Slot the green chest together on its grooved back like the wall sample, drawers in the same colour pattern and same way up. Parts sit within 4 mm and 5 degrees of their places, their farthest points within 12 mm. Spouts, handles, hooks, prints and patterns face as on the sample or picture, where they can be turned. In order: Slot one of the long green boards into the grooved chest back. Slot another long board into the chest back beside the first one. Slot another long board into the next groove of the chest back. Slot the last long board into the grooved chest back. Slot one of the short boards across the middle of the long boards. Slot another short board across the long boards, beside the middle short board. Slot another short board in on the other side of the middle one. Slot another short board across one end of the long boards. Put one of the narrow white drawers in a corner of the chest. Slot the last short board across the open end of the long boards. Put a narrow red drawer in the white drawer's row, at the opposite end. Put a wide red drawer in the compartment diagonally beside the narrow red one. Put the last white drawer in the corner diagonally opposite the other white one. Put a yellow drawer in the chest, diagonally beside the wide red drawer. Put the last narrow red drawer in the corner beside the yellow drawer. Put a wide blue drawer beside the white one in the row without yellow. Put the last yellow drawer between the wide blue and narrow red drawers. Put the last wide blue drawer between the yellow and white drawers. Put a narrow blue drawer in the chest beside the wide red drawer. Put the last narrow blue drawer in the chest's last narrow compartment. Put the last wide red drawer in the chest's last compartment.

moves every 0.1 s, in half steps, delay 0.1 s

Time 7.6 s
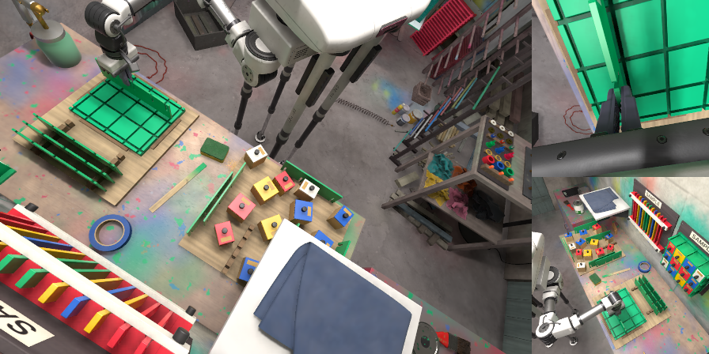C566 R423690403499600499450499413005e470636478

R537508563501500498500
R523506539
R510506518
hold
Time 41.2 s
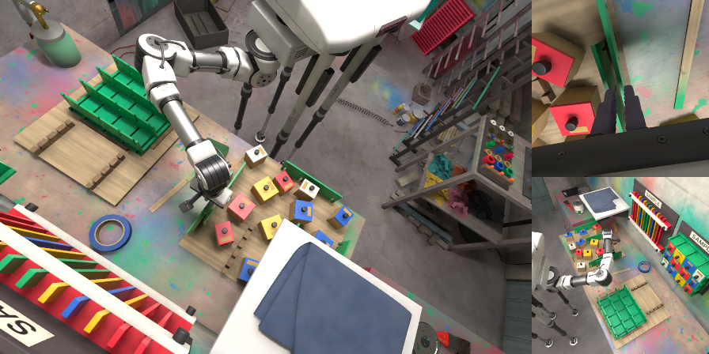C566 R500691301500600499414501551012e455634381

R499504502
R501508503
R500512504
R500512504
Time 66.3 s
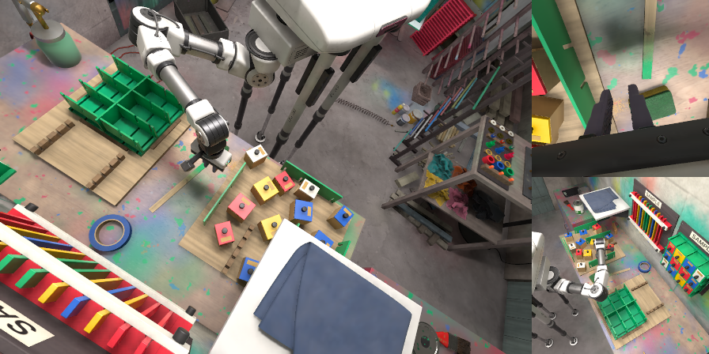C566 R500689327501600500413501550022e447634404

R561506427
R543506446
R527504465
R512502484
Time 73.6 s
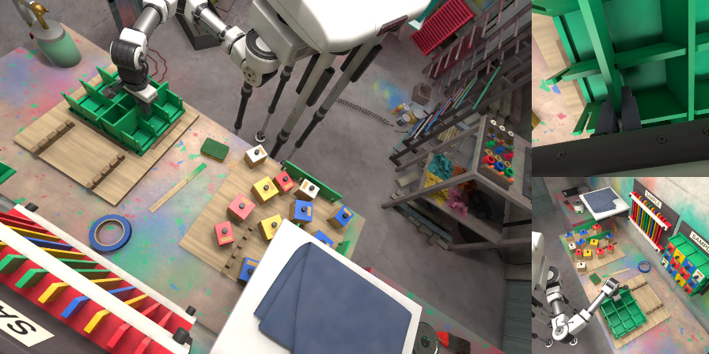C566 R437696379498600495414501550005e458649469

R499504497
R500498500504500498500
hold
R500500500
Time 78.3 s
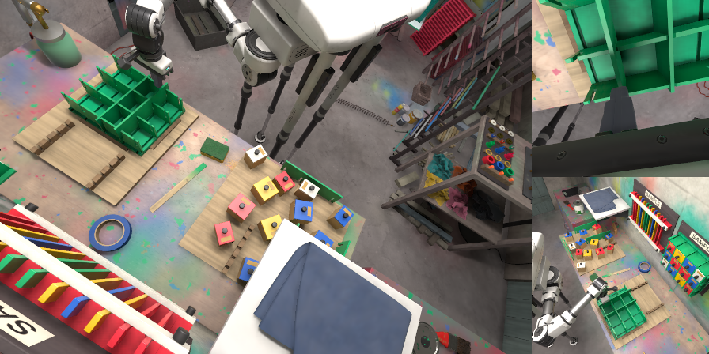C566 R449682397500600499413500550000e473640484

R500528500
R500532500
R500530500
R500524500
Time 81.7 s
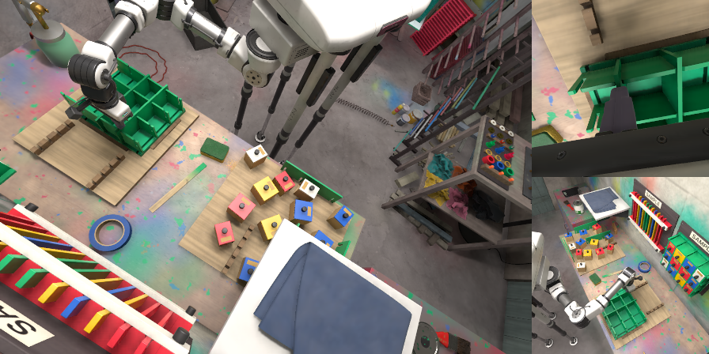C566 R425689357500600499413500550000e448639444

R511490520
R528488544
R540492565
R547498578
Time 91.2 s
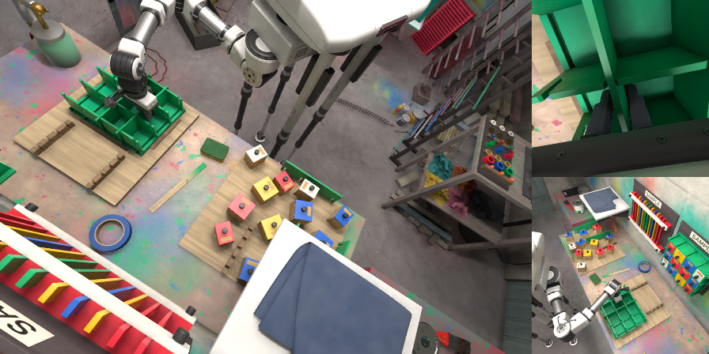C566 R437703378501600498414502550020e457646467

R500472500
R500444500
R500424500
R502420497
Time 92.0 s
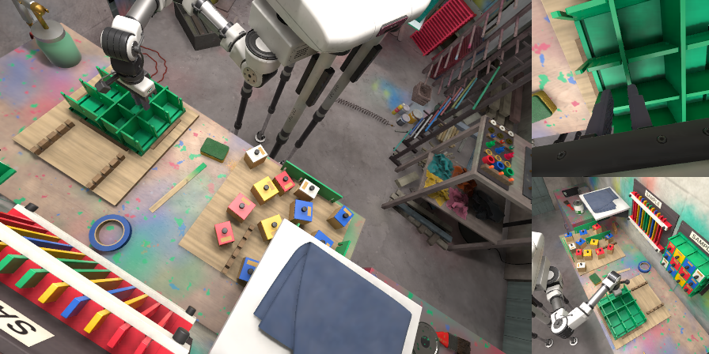C566 R440684374501600497414502550020e459637465

R579502417491502507500
R585504411491502507500
R586506409490502506500
R586506409491500504500e467500418
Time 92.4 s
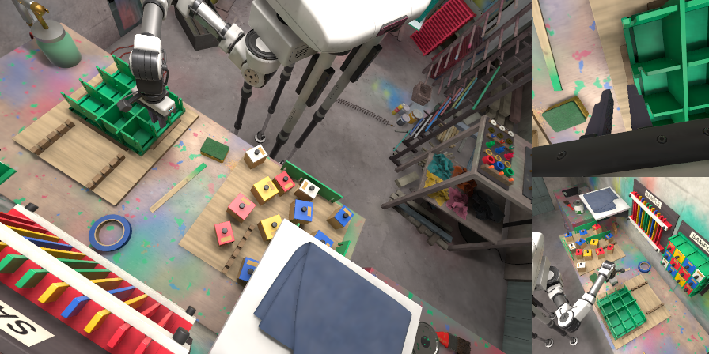C566 R456684358496600492414501551020e455633455

R585506411490500506500e463518409
R585506411490500506500e469510403
R586504409490502506500e475506393
R586504409490502506500e482506385
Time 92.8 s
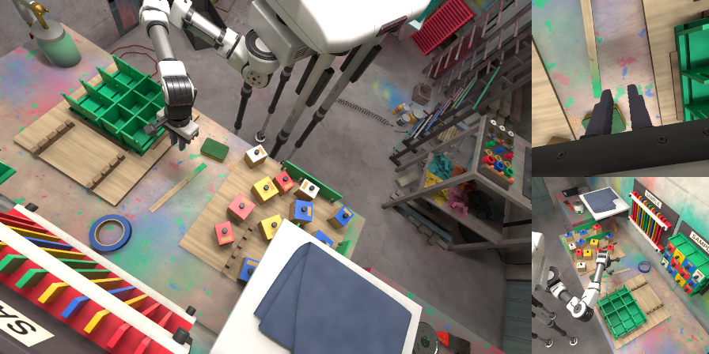C566 R473685341493599486414501551020e449633437

R586506409490502506500e492498384
R585504411490502506500e499504379
R585502411490500506500e505512373
R587504412490500506500e517506376
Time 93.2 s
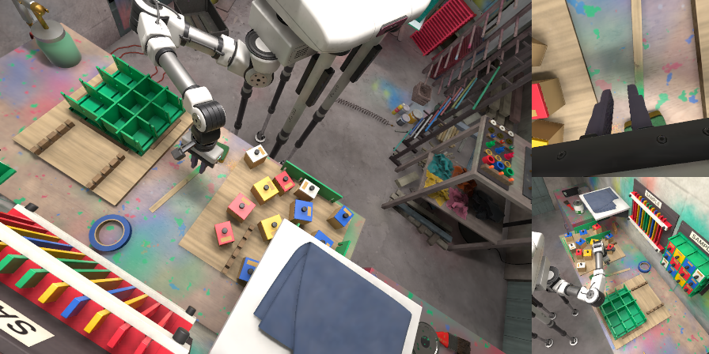C566 R491686323489597479415501553020e447633413

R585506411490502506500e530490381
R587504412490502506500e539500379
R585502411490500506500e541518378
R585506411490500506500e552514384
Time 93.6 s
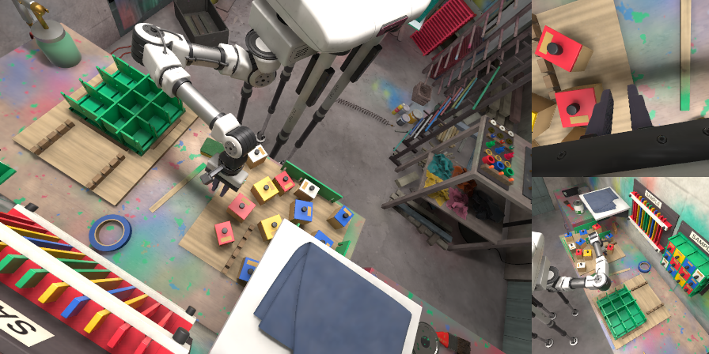C566 R508687306485595474415501553020e452633388

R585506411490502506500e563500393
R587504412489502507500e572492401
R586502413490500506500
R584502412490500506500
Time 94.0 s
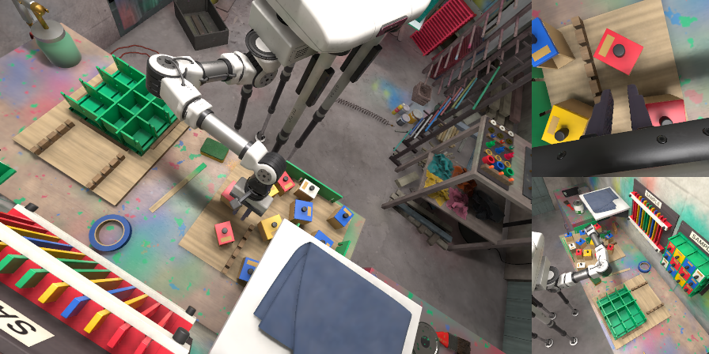C566 R525688288480593468416501554020e464634366

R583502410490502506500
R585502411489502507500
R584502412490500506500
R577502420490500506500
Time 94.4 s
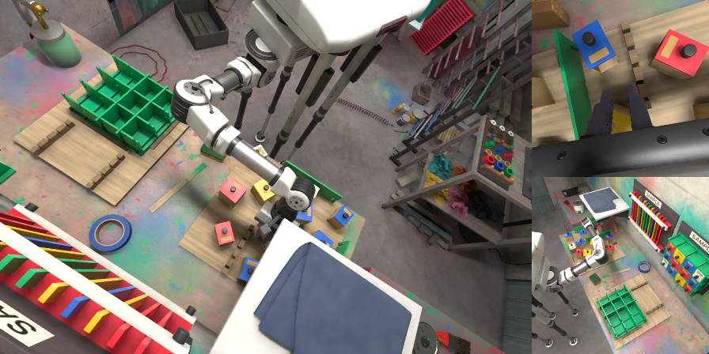C566 R542689271476590462416501555020e482634349

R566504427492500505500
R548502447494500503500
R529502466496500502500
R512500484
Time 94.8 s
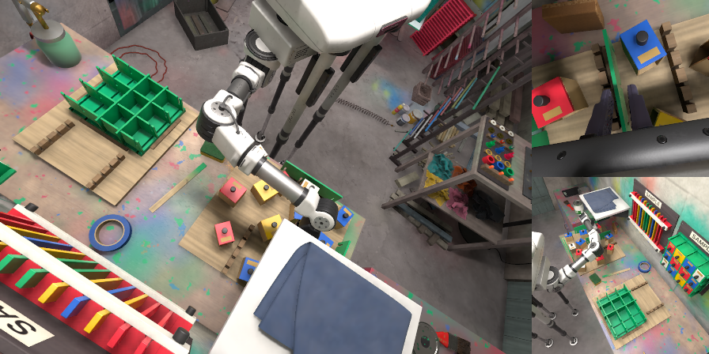C566 R555689258474587459416501555020e499636339

hold
R498500499
hold
hold
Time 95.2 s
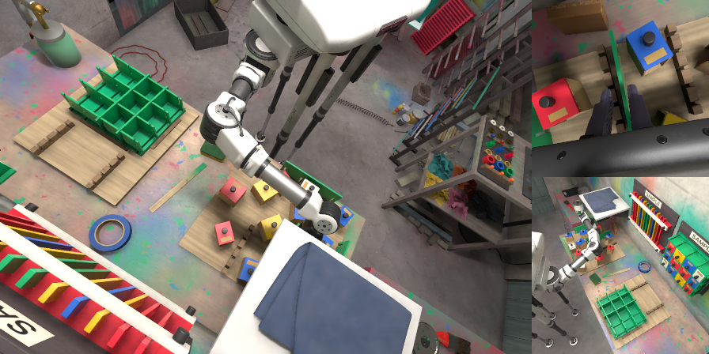C566 R556689257473587458416501555020e501637338

hold
R501508503
R503518506
R503534506
R502544504
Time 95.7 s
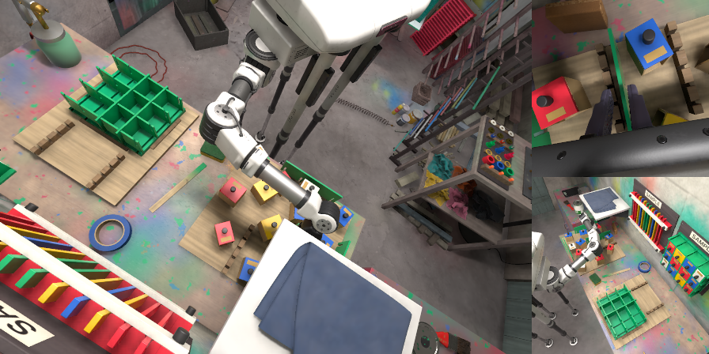C566 R556691257473587458416501555020e501637338

R501550503
R502548501
R500536500
R500524500501498498480
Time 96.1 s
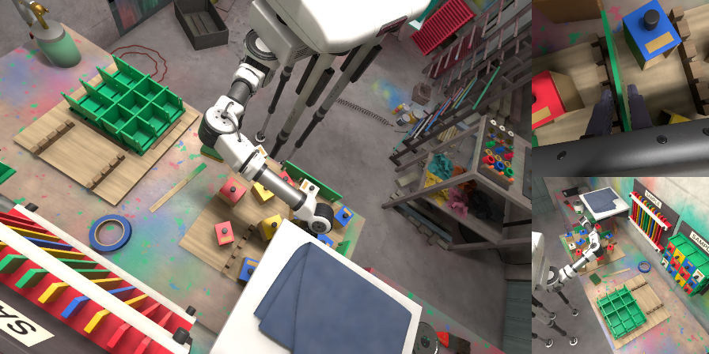C566 R557700258473587458417501555020e500641337

R500512500
R500508500500500500500
hold
hold
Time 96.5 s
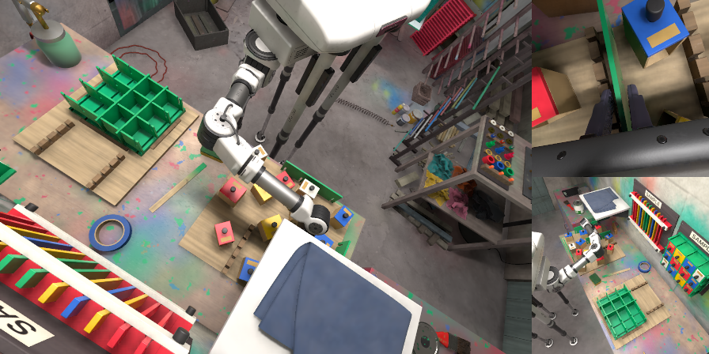C566 R557703258474587458416501554017e500643337

hold
hold
hold
R500488500
R500474500
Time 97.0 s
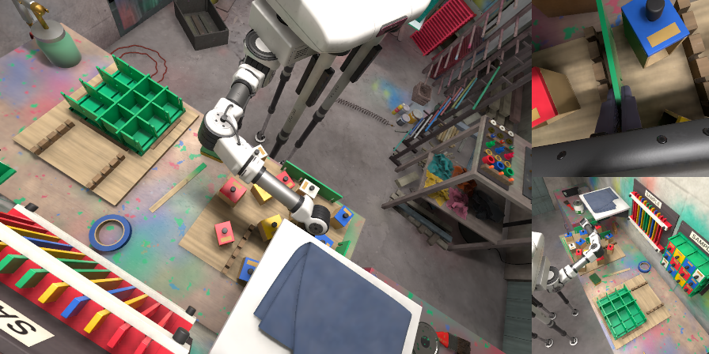C566 R557704258474587458416501555005e500643337

R497452501495500492500
R495440504492500486500
R490438506486498476500
R488444509481498470500
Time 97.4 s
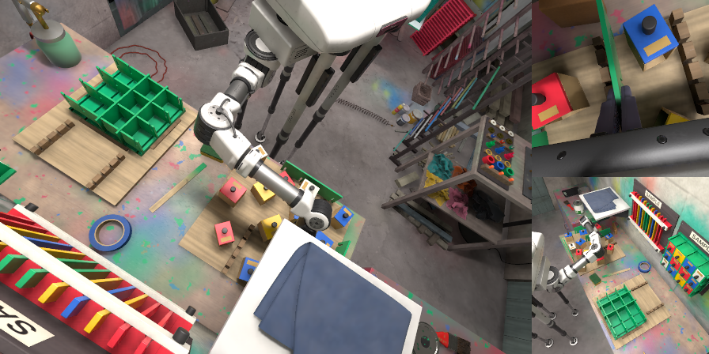C566 R556694258479587455417508554005e497640339

R473444519476498470500
R458442536477500472500
R439444552482500480500
R426452563488502488500
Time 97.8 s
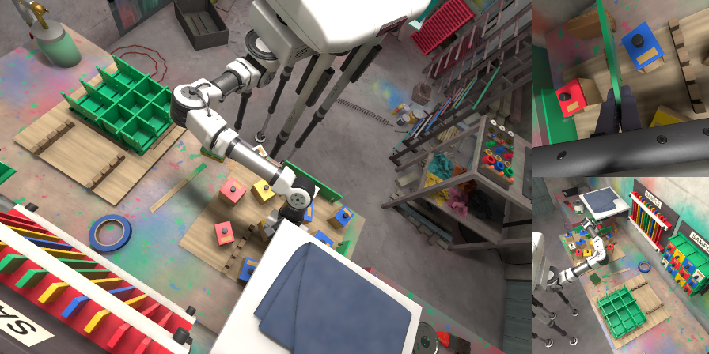C566 R550682263497581442420533551005e481638349

R416462571495502497500
R413470577499504502500
R409476579503504506500
R409484579507506509500
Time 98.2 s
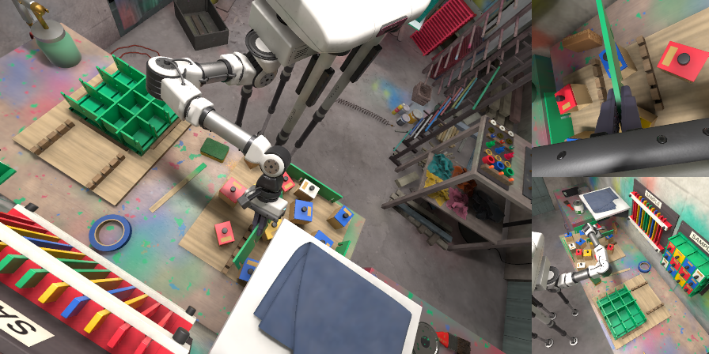C566 R533675278497579438422537551005e464636366

R408490581510506511500
R407496582512508512500
R405498583513508513500e462498589
R406500581513506513500
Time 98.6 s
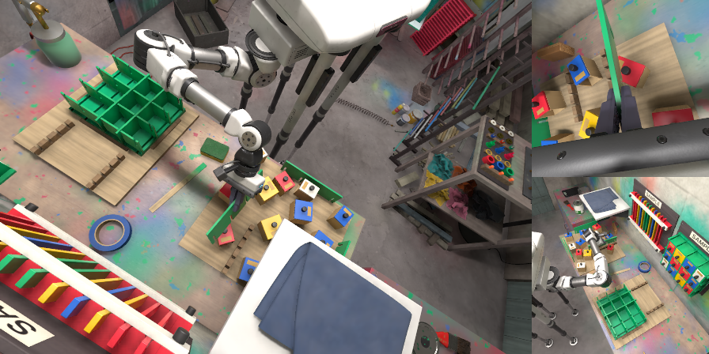C566 R515673294489581443422529556005e454633384

R406500581513504513500
R406500581512504512500
R406500581513504510500
R406502581511504509500
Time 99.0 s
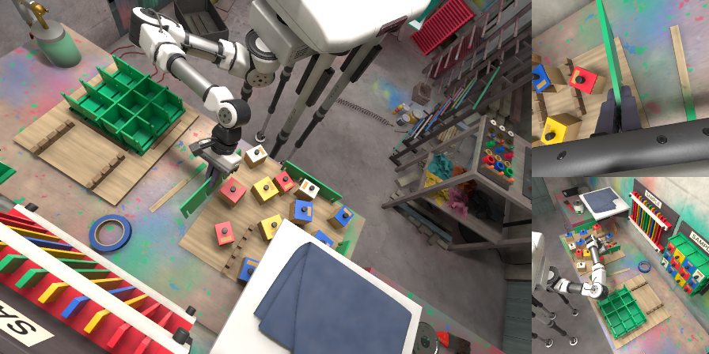C566 R496672310481584449422518560005e448634403

R407502582509502508500
R407502582508500510500
R408500581508498507500e499536608
R408502581508498507500e505540605
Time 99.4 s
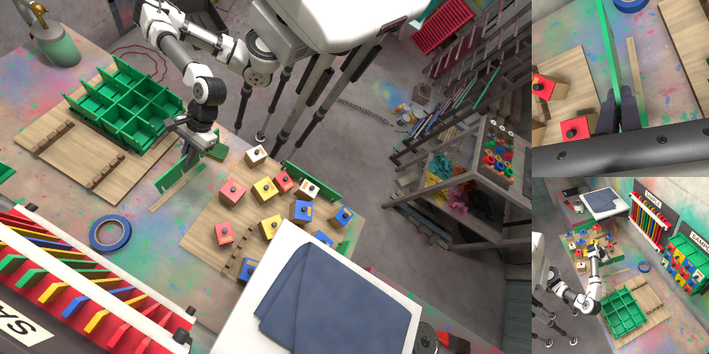C566 R478672326475586455421510561005e445638425

R408502581506498506500
R408502581504498505500
R411502580504496505500
R411502580
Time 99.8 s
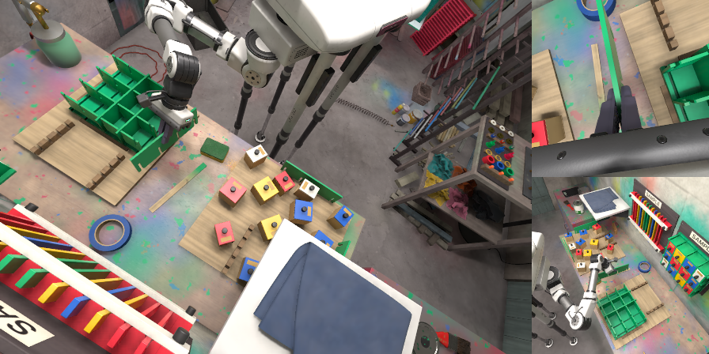C566 R459673341473586457420505560005e448646447

R411502580502496504500
R408502581503496502500
R411502580503494502500
R411502580502494501500
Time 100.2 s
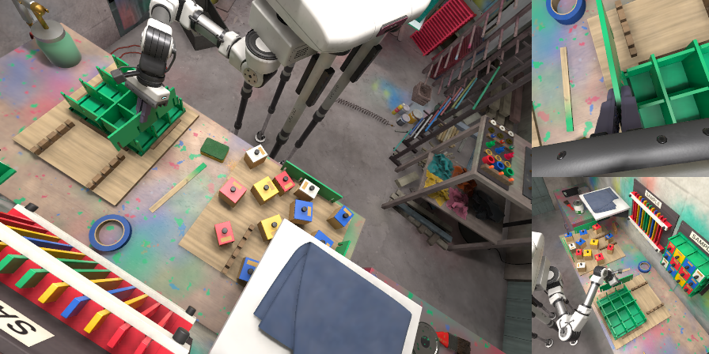C566 R441673357473586457418502557005e454655465

R411502580501494503500e531544546
R411502580502496501500e528538540
R412502578502496501500
R414500579502494501500
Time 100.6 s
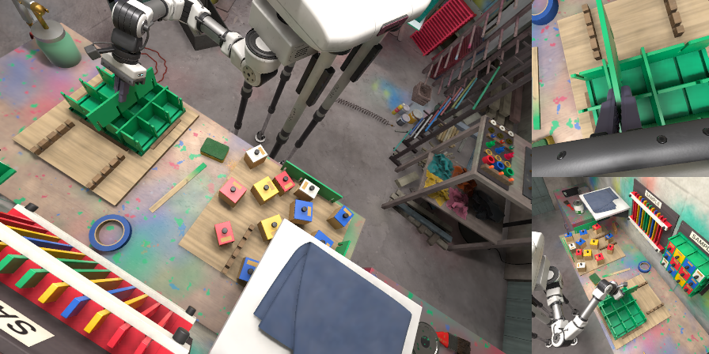C566 R423673373474586457416502554005e461663475

R414500579500494500500
R418500577500496500500
R430502563500496500500
R446506549
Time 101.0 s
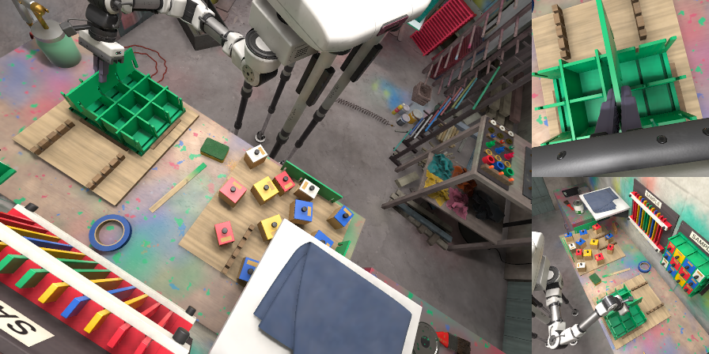C566 R406673388475586456414502551005e465667479

R469514528
R488518512
R499514502
hold
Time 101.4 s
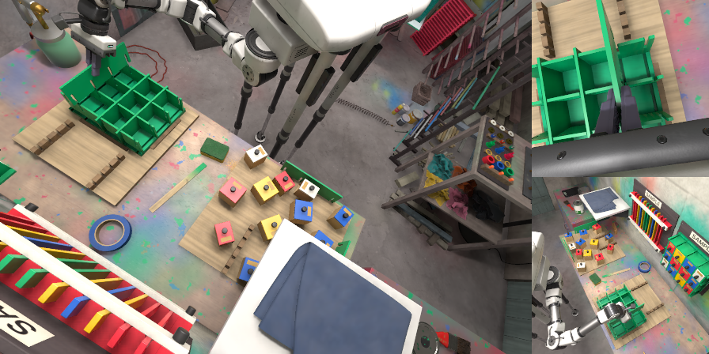C566 R401676393476586456413501550005e466668481

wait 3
R499504497
R498512499502500501500
R498520499
R500526500
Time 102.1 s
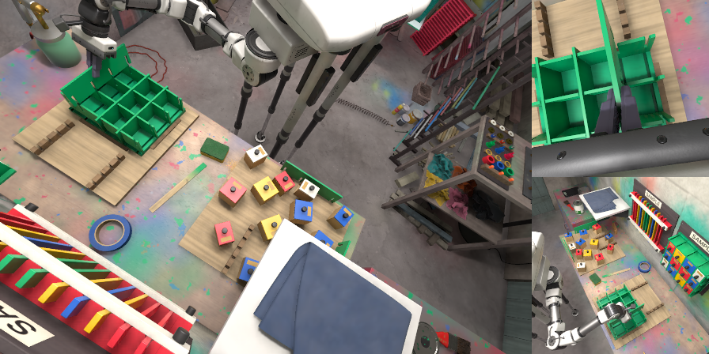C566 R401677393475586456413501550005e466669481

R500532500
R502540501
R500542500
R501536498
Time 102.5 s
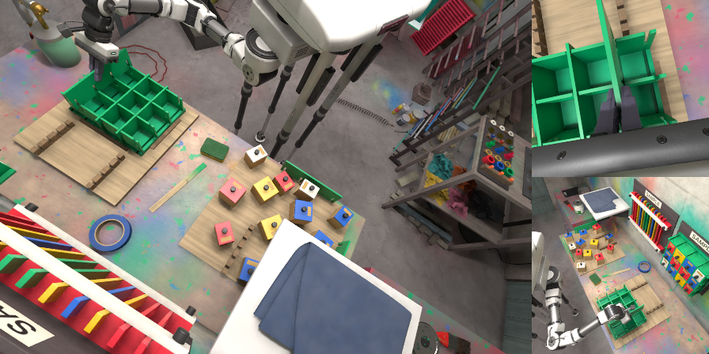C566 R401682393474586456414500550005e467672481

R499524497
hold
hold
R501510498
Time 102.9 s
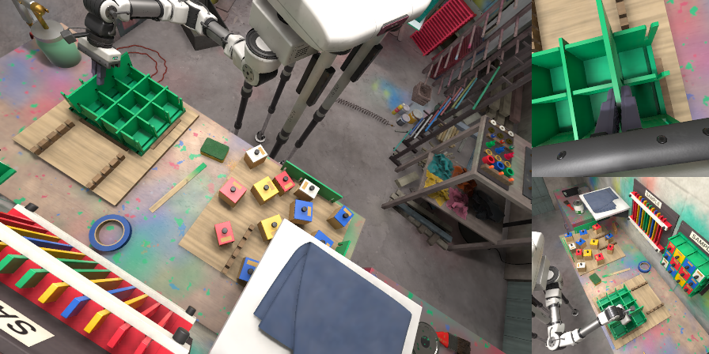C566 R401686393475586456414500550005e467674482

hold
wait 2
R501510498
R502512501498500499500
R502516501
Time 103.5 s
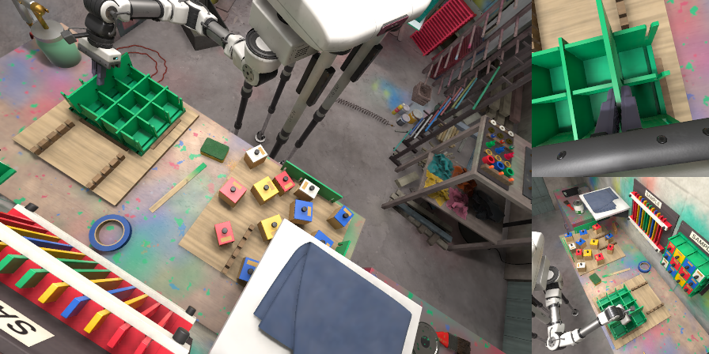C566 R401686393474586456414500550005e468674482

R503518502498500499500
R502522501
R502526501
R503530499
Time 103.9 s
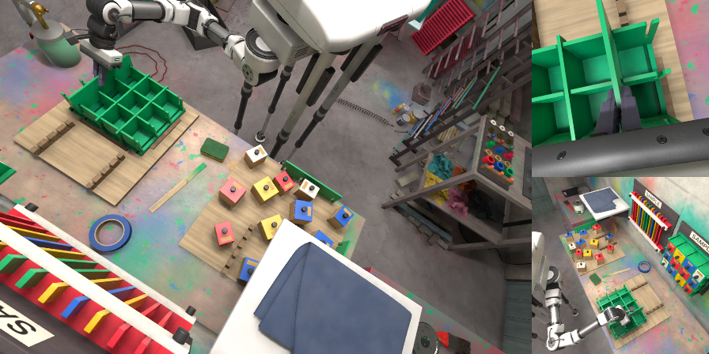C566 R401688393474586455414500550005e469676482

R501530498
R501528498
hold
hold
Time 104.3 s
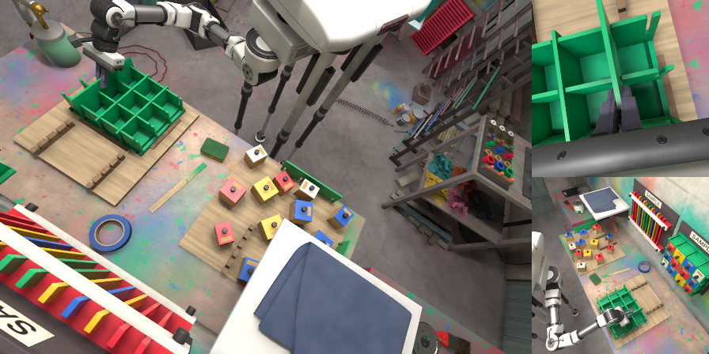C566 R401691394474584453414501550005e470680483

hold
R499514497
R499520497
R501524498
